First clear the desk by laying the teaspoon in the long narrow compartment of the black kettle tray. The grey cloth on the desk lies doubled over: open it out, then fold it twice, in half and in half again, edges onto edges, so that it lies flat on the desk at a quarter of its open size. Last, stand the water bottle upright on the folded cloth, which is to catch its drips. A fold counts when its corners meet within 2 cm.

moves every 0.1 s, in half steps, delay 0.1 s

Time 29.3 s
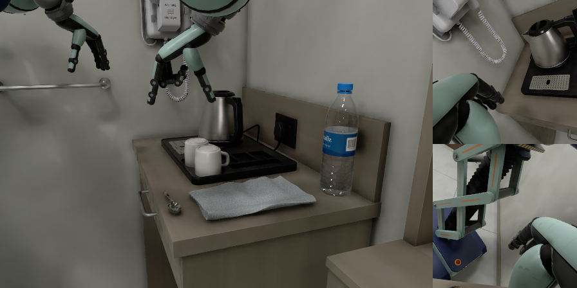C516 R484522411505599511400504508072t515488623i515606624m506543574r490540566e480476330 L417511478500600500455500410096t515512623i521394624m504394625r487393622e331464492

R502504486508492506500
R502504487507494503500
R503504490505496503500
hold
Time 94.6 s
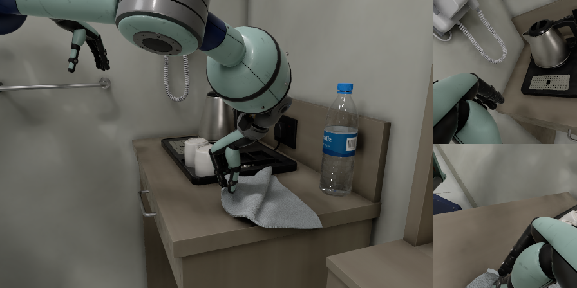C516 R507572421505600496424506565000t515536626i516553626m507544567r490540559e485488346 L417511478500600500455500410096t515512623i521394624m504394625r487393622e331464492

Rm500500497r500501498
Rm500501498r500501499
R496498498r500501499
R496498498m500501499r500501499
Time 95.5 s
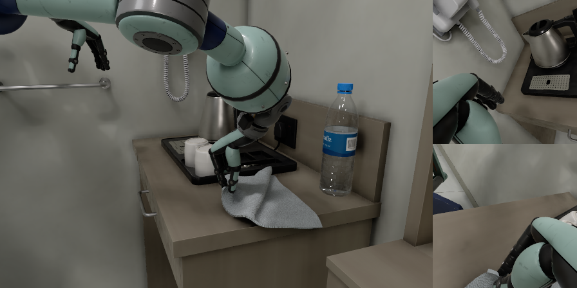C516 R509570420507600496423508563000t515536626i516553626m507545563r490543556e485488346 L417511478500600500455500410096t515512623i521394624m504394625r487393622e331464492

R569466476500484467500
R572482475500482464500
R575496474498482463500
R575512474499482466500e506502529
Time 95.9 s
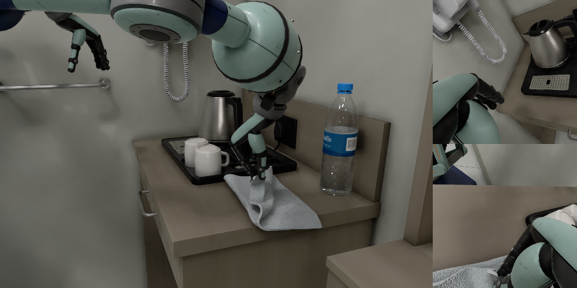C516 R524563415530595498420527554000t515536626i516553626m507545563r490543556e484485343 L417511478500600500455500410096t515512623i521394624m504394625r487393622e331464492

R571524472500484469500
R563534475500488473500
R552546479499492479500
R536548484501494489500
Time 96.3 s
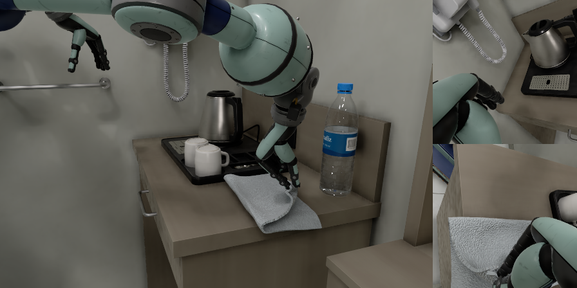C516 R541567410551586501423545545000t515536626i516553626m507545563r490543556e484486344 L417511478500600500455500410096t515512623i521394624m504394625r487393622e331464492

R520542490
R510526494
hold
R497498496
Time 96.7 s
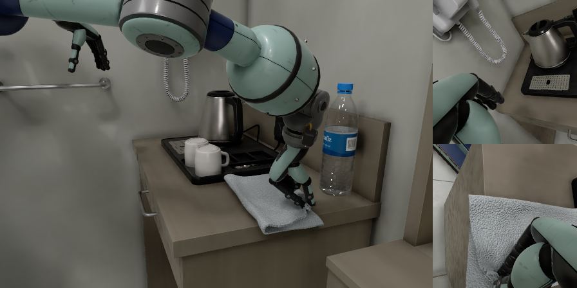C516 R547576408555584503424548543000t515536626i516553626m507545563r490543556e485489348 L417511478500600500455500410096t515512623i521394624m504394625r487393622e331464492

hold
hold
hold
R479472503
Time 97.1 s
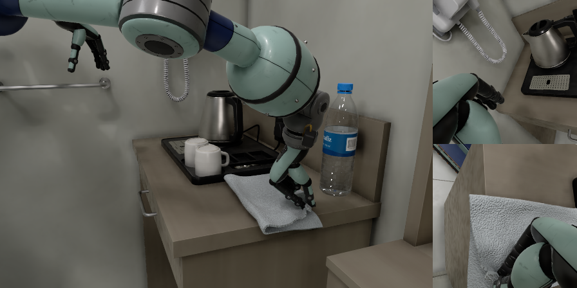C516 R547576408555584503424548543000t515536626i516553626m507545563r490543556e485489348 L417511478500600500455500410096t515512623i521394624m504394625r487393622e331464492

R461448508
R446444510
R439456511
R444470511
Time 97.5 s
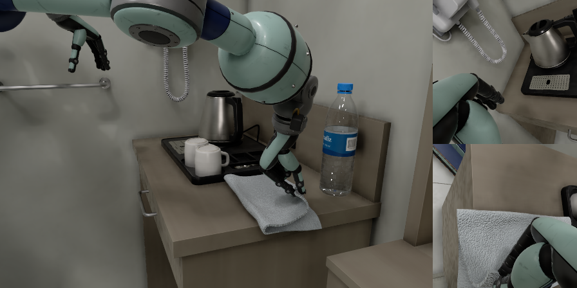C516 R540568410555583503424549543000t515536626i516553626m507545563r490543556e484486342 L417511478500600500456500410096t515512623i521394624m504394625r487393622e331464492

R459484507
R495504496
R529524481
R537536478
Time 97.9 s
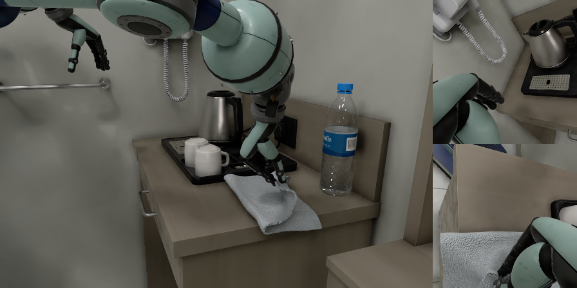C516 R533565411555583502424549543000t515536626i516553626m507545563r490543556e483484338 L417511478500600500455500410096t515512623i521394624m504394625r487393622e331464492

R530538479
R520538485
R515536487
R508522493
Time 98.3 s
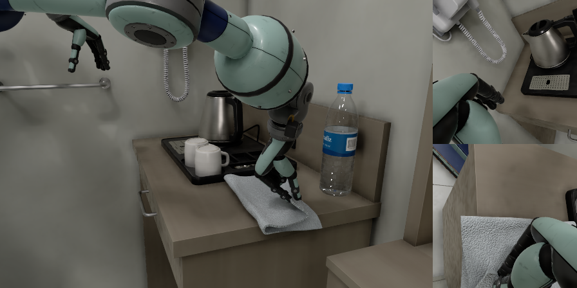C516 R540573407555584503424548543000t515536626i516553626m507545563r490543556e484487342 L417511478500600500455500410096t515512623i521394624m504394625r487393622e331464492

R503506495
hold
hold
hold
R499496497
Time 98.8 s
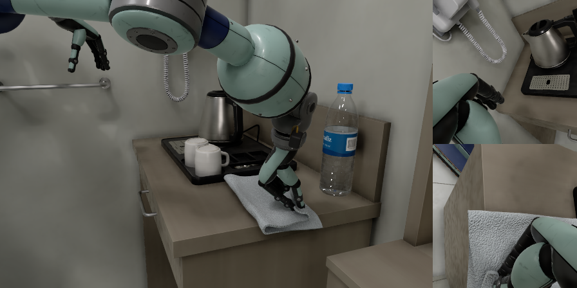C516 R541576407555584503424549543000t515536626i516553626m507545563r490543556e484488343 L417511478500600500455500410096t515512623i521394624m504394625r487393622e331464492

R507492495
R515488492
R519490489e509506537
R519496489e506506538
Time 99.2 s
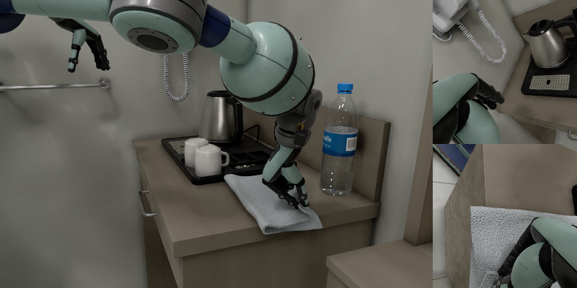C516 R544575406555584503424548543000t515536626i516553626m507545563r490543556e484488343 L417511478500600500455500410096t515512623i521394624m504394625r487393622e331464492

R518500491
R513504491
R506504492
R501500494
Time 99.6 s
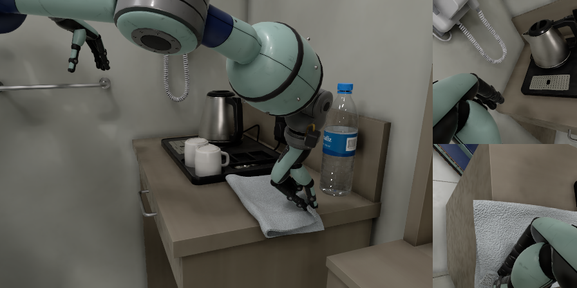C516 R547575404555584503424548543000t515536626i516553626m507545563r490543556e485488346 L417511478500600500455500410096t515512623i521394624m504394625r487393622e331464492

hold
hold
hold
R509500504
R518502509
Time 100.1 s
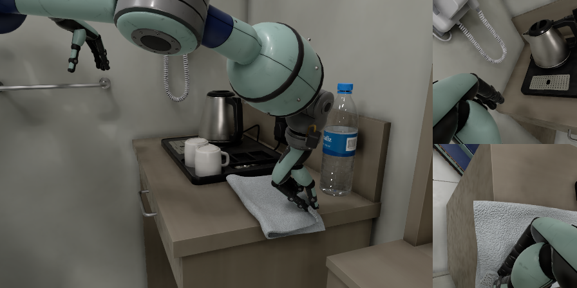C516 R548575404555584503424548543000t515536626i516553626m507545563r490543556e485488346 L417511478500600500455500410096t515512623i521394624m504394625r487393622e331464492

R512502508
R504498502
hold
hold
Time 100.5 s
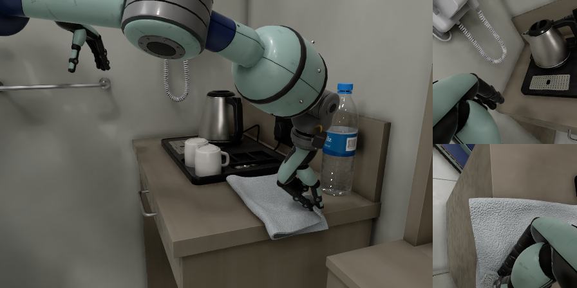C516 R550576406555584503424548543000t515536626i516553626m507545563r490543556e485490349 L417511478500600500455500410096t515512623i521394624m504394625r487393622e331464492

hold
Rt501512496i502491497
Rt500497500i500506501m500499504r500499503
Rt500477500i499527501m500500507r500499505
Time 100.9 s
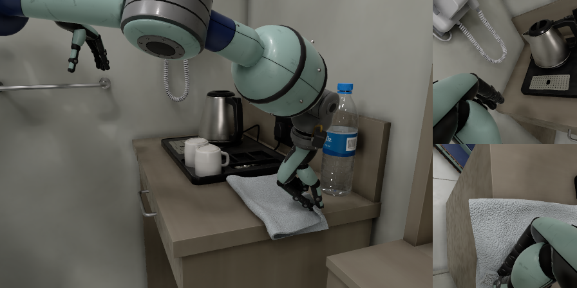C516 R550576406555584503424548543000t515536625i517554626m507545563r490543556e485489350 L417511478500600500455500410096t515512623i521394624m504394625r487393622e331464492

Rt500467499i498534499m500499510r500496507
Ri499530498r500498507
Ri499525497m500499504r500500505
Ri500522497
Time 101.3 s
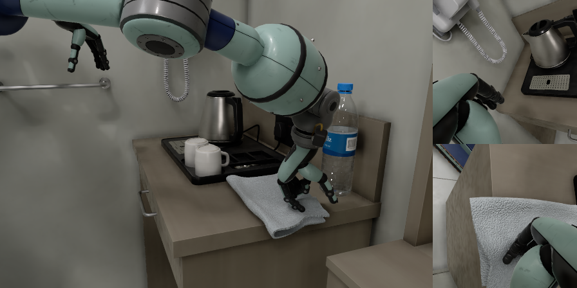C516 R551575405555583503424549544041t515506625i515579626m507544573r490539564e485489349 L417511478500600500455500410096t515512623i521394624m504394625r487393622e331464492

Ri500521497
Ri500519498
Ri501519498
Ri501519498
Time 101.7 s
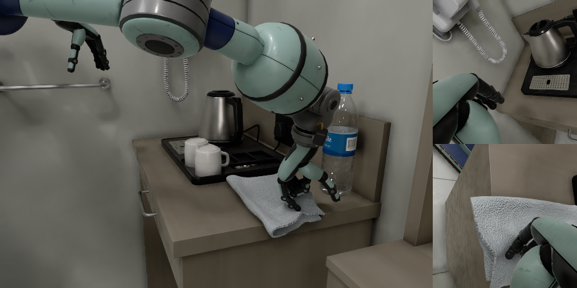C516 R551574405555584503424548544047t515503624i514587625m507543574r490540566e485489349 L417511478500600500455500410096t515512623i521394624m504394625r487393622e331464492

hold
Ri502518497
hold
Ri502518497
hold
R496504498i503518497
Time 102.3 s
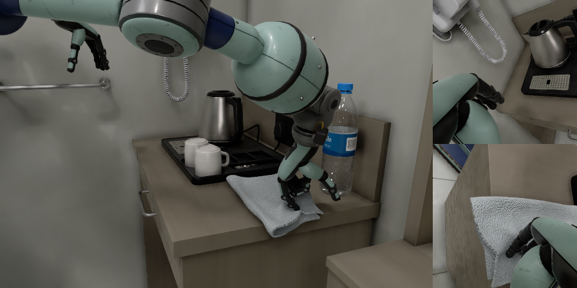C516 R551574405555584504424548544049t515503624i514589625m507543574r490540566e485489349 L417511478500600500455500410096t515512623i521394624m504394625r487393622e331464492

R498482499496500498500
R500462500499502502500
R497456496505506507500i502506498
R493462492515512516500i499493502
